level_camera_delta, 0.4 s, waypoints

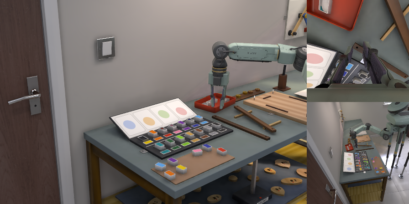R 287 626 1697, 0 100 1, 94 0 -33, 27. Base. Camera 685, 0 34 94, 100 1 0

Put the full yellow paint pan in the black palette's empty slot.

R442500353499460500500 B500500500
